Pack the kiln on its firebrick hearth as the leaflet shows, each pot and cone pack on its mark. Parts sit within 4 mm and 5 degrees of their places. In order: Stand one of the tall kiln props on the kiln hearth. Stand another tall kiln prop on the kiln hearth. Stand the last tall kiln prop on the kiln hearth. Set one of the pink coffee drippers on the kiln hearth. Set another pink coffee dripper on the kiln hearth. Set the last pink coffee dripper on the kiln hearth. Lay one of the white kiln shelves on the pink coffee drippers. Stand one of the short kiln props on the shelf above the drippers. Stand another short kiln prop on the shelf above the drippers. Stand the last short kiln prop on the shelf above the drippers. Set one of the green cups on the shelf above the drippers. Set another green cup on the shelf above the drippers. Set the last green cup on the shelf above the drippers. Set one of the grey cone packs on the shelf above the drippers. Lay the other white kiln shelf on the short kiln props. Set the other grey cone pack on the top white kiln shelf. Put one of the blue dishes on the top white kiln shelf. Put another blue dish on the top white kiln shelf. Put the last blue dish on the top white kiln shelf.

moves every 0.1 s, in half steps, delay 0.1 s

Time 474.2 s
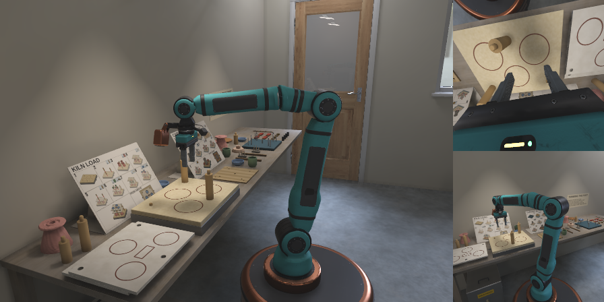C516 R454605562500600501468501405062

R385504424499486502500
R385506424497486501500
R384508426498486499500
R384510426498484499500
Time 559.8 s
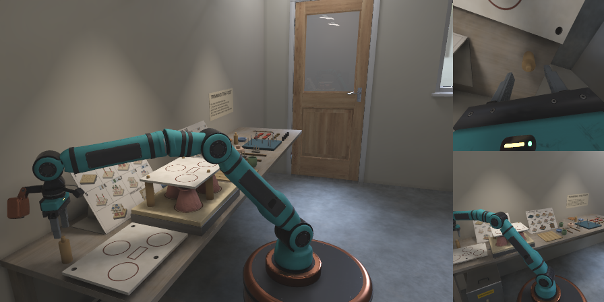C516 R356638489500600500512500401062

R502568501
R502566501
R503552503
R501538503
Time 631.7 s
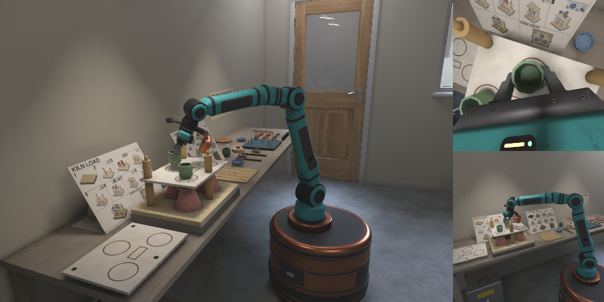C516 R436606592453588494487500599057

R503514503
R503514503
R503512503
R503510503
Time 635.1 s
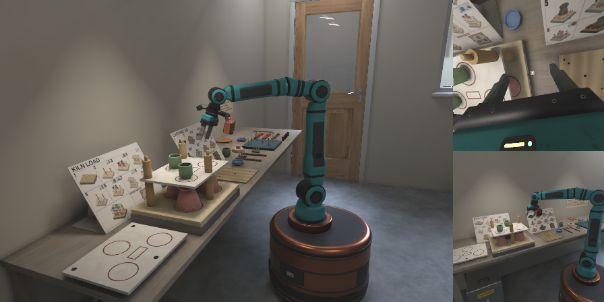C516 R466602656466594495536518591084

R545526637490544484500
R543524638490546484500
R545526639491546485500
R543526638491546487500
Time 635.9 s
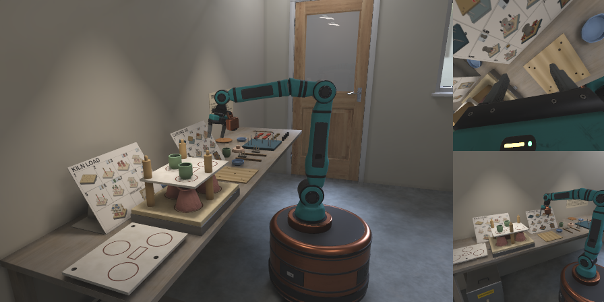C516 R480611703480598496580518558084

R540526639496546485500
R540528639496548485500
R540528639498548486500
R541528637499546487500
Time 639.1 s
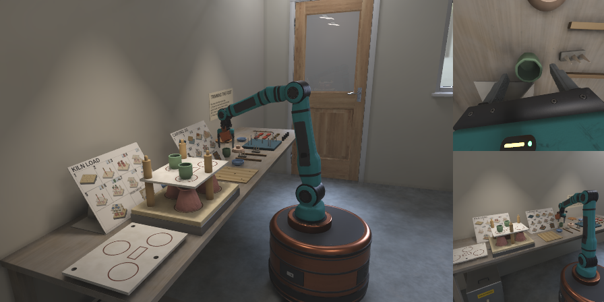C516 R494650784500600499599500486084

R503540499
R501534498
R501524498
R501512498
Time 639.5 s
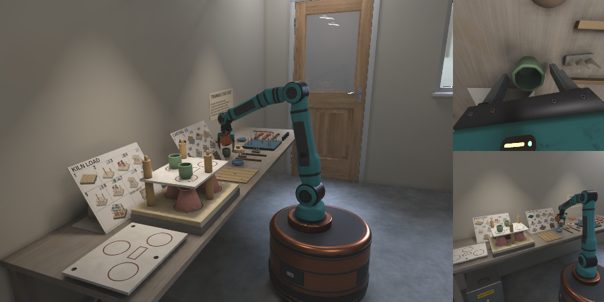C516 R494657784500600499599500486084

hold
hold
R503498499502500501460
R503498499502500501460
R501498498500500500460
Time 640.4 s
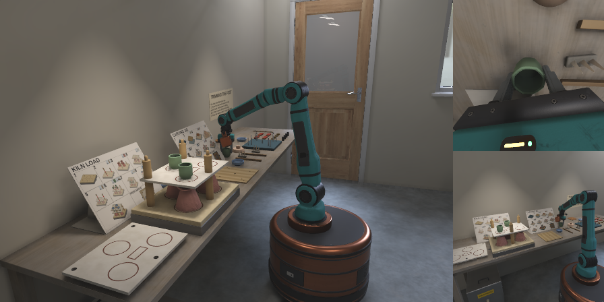C516 R494659784500600500599500486057

hold
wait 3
R503482499
R503466497
R509442491
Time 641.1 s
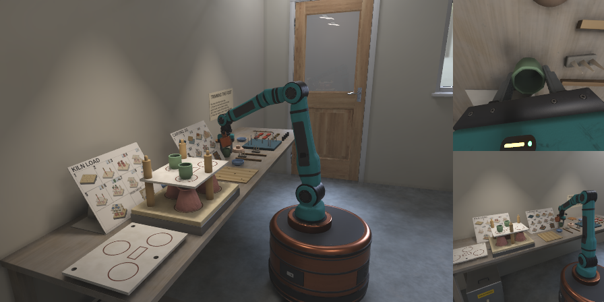C516 R494658784500600500599500486057

R514426478500502500500
R521412453
R529408427500504500500
R527414402500506500500
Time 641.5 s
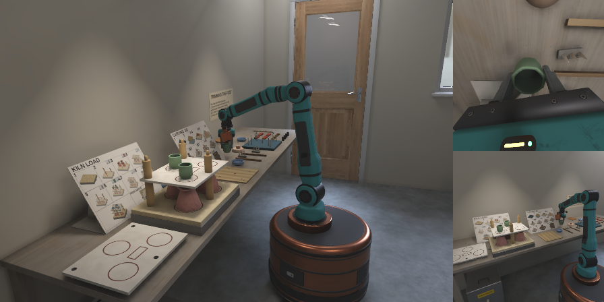C516 R496648781500600500599500485057

R519424386500508500500
R503438372500510500500
R492446367500512500500
R483454363500514500500
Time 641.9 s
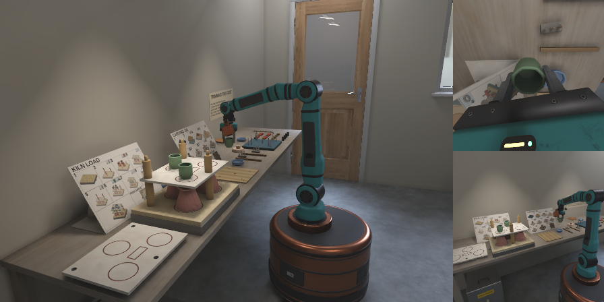C516 R499635764500600500598500481057

R479458363498514499500
R479460363497516501500
R479460363497516501500
R480460361499516502500
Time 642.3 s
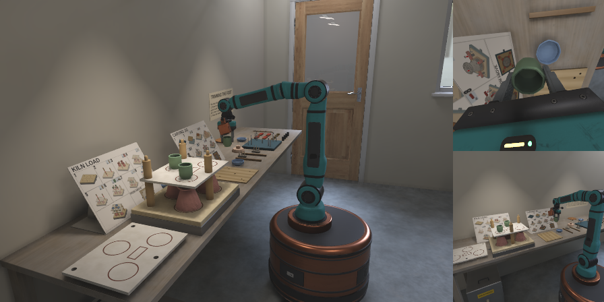C516 R496628741501600500596500473057

R478462360499516502500
R478462360500516500500
R478462360497518501500
R478462360497518501500
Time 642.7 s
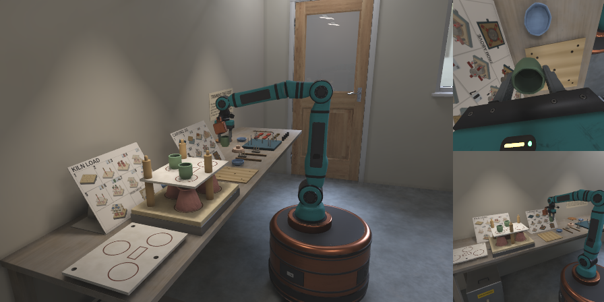C516 R493622718500600501593500464057

R478464360497516501500
R477464362498516499500
R477464362498516499500
R475464361498518499500
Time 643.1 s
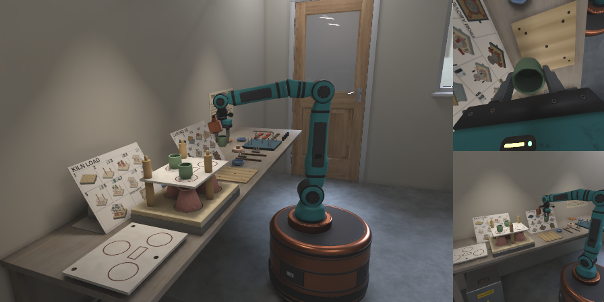C516 R489616695500600501589500455057

R475464361499518502500
R476464359499516502500
R477464362499516502500
R475466361498516499500
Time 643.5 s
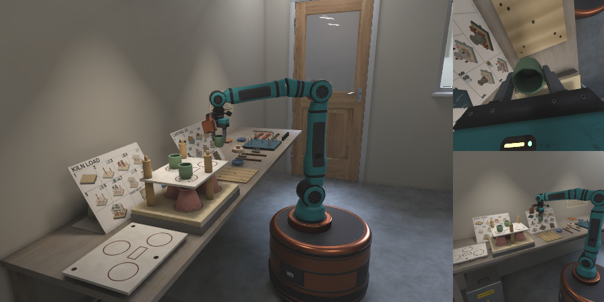C516 R485610672500600501584500446057

R475466361498518499500
R476468359498516499500
R476468359497516501500
R478470360497514501500
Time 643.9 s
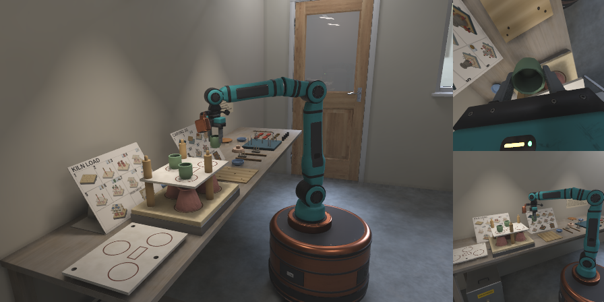C516 R481604649500600501579500438057

R475472361499512502500
R477476362500510500500
R477480367500508500500
R480490379498506499500
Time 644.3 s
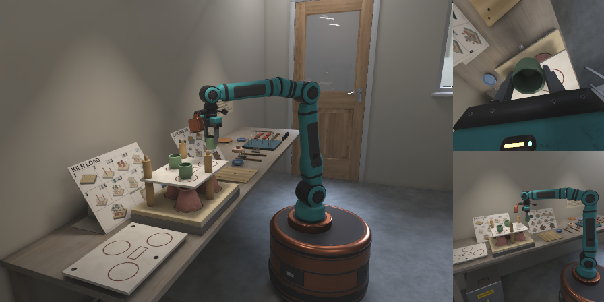C516 R477600626500600501574501433057

R482502395
R487520422
R491536448
R496540474
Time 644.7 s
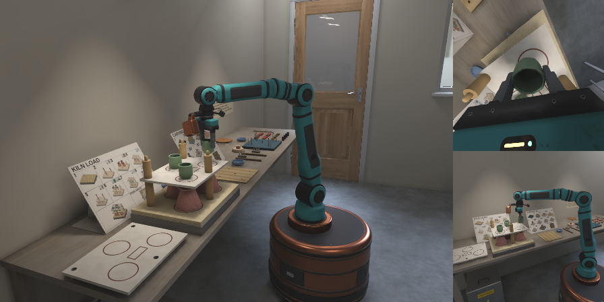C516 R473600607500600500572500431057

R500536489
R503520499
hold
hold
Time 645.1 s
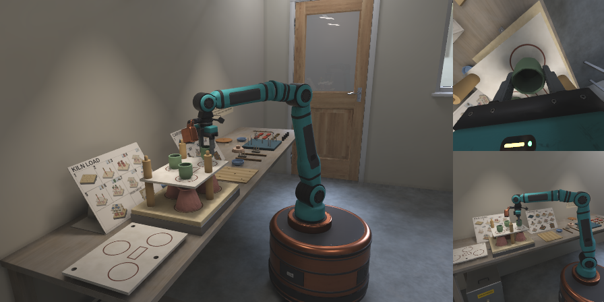C516 R473606603500600500572500431057

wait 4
R502496505
hold
hold
hold
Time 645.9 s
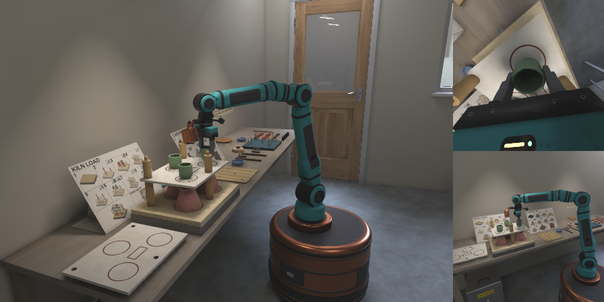C516 R473607604500600500572500431057

hold
R502504501
R501512503
R501518503
R501518503
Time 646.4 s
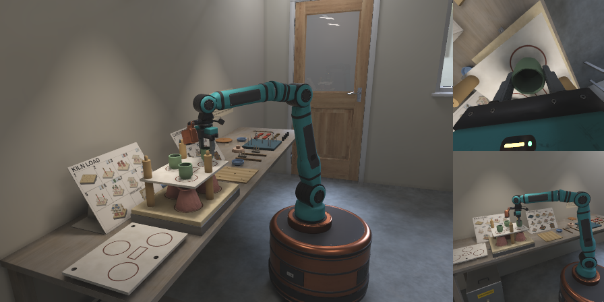C516 R473608604500600500572500431057

R502514501
R504510502
R504508502
R503506503
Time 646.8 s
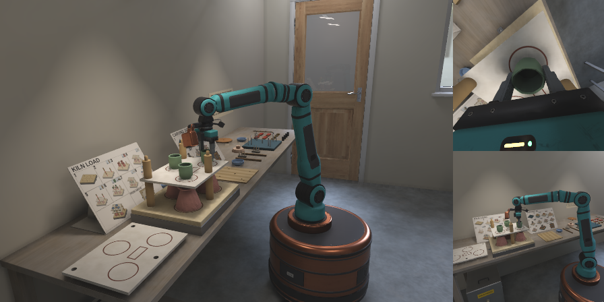C516 R473611604500600500572500431057

R501504503
R501500503500502500518
hold
hold
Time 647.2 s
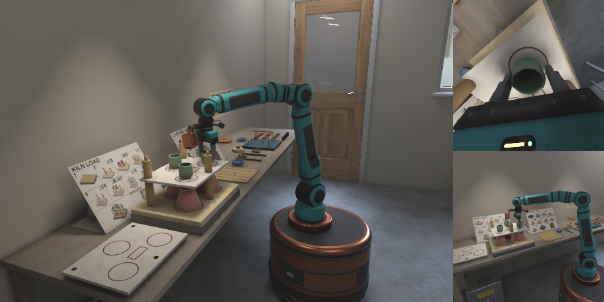C516 R473612604500600500572500430075

R502498501
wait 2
R502482501
R503466503
R503442503
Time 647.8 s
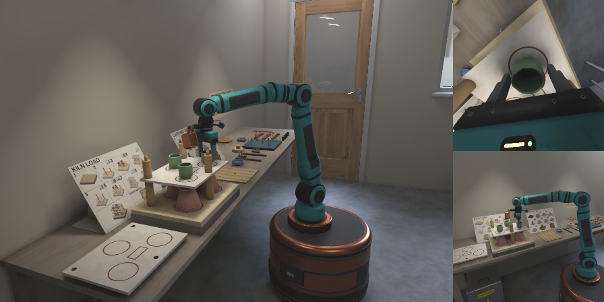C516 R473611604500600500572500430075

R506428507
R509424519
R517434541
R527456571500502500500
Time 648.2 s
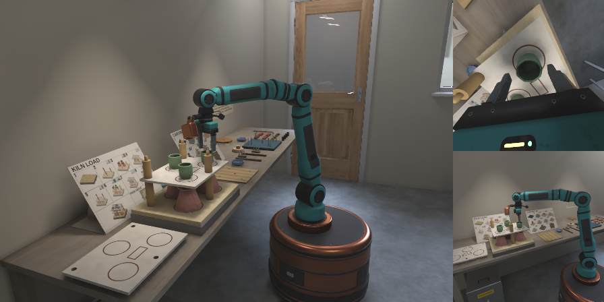C516 R473600605500600500572500430075

R535476597500504500473
R545494619500508500500
R550504628500512500500
R552512633500516500500
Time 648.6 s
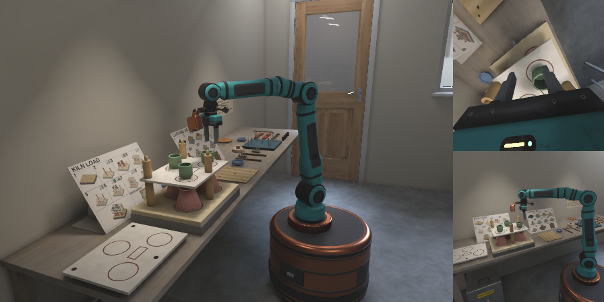C516 R479597621500600500570500428048

R551516635502520501500
R549518634502522501500
R551520635502524501500
R551520635500526500500
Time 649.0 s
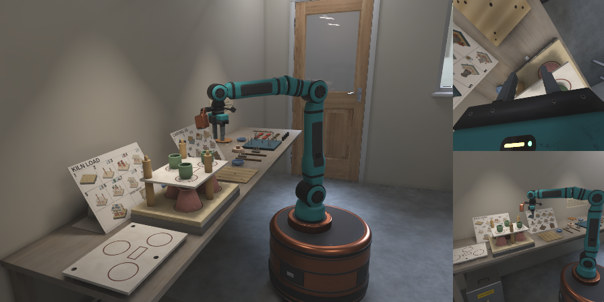C516 R487600643500600500561500421048

R551522635500530500500
R549522634500532500500
R549524634502532501500
R550524632502530501500
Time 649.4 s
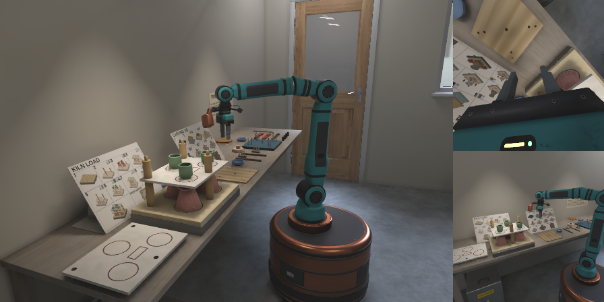C516 R495604666500600499547499412048

R552526633502530501500
R550526632502530501500
R549526634503532499500
R549526634503532499500
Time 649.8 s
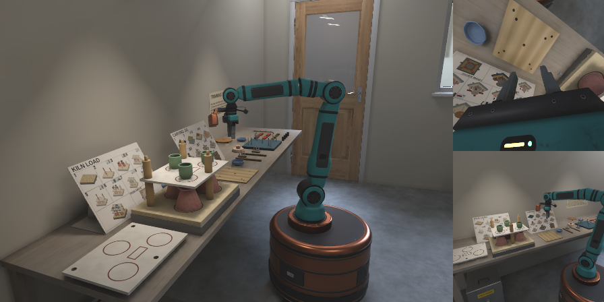C516 R503608688499600499530499405048

R549526634503532499500
R552526633502530501500
R552524633502530501500
R552526633503530499500
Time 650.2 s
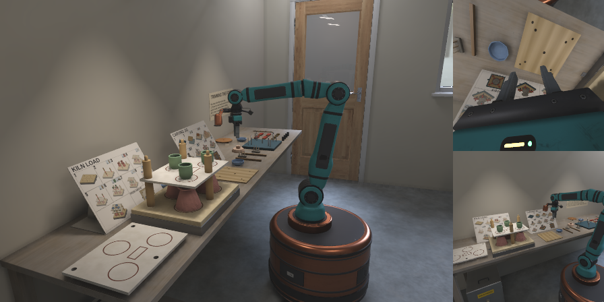C516 R512613710500600499512499401048

R550524632503532499500
R550526632503532499500
R552526633503532499500
R552526633503530499500
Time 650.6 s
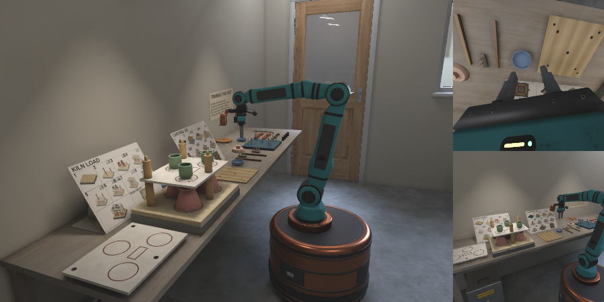C516 R520618732500600499494499400048

R552526633503530499500
R552528633503530499500
R552530633503530499500
R552532633503530499500
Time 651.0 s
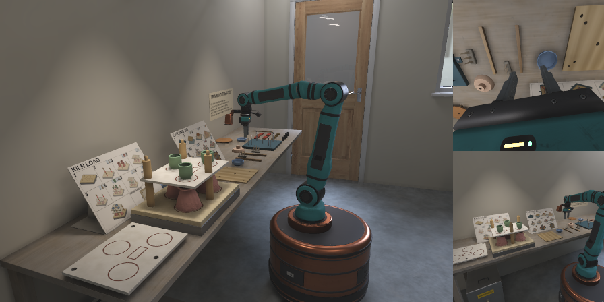C516 R528623754500600499477499403048

R552532633503528499500
R552532633502524501500
R552534631502520501500
R551536629503516499500
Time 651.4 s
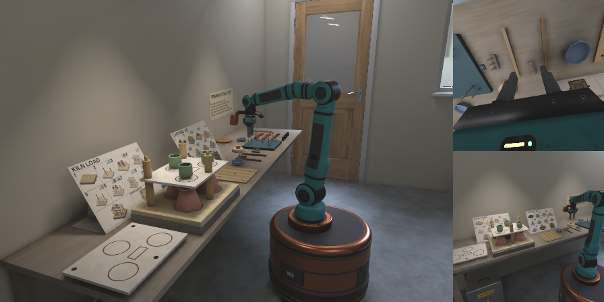C516 R537628776499600499462499408048

R550540626501514498500
R545544615
R537550598501506498500
R528554570503504499500
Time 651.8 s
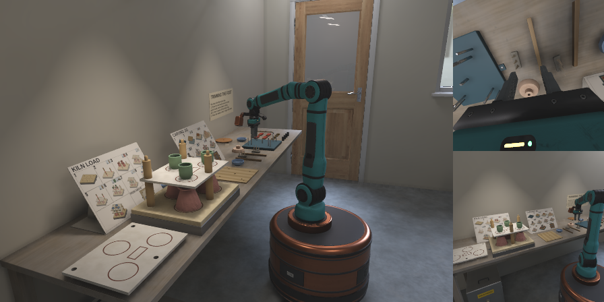C516 R545636797500600499455499411048

R519556546
R510550522
R504538511
R501522503
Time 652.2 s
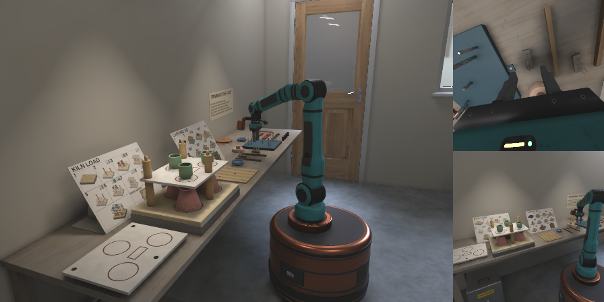C516 R548645805500600500453500412048

hold
hold
R503498499
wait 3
R502498496
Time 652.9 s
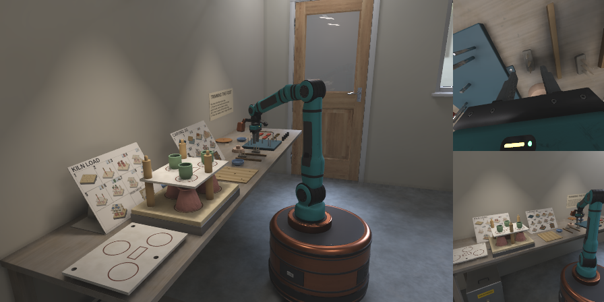C516 R548647805500600500453500412048

R501498494
hold
hold
hold
hold
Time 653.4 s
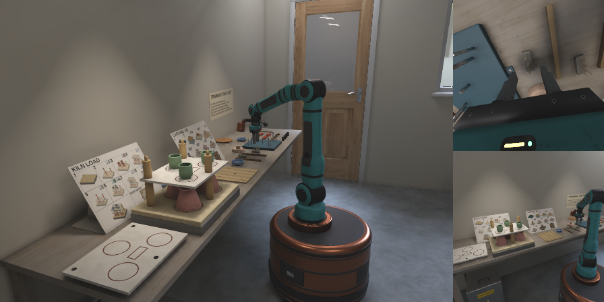C516 R548647804500600500453500412048

R503510499
R503524499
R503546499
R503558499
R503564499
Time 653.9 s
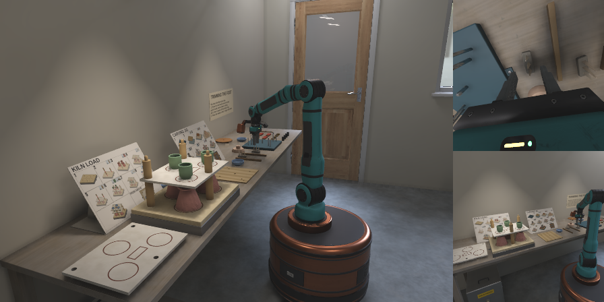C516 R548651805500600500453500412048

R501562498
R501552498
R501538498
R503520499
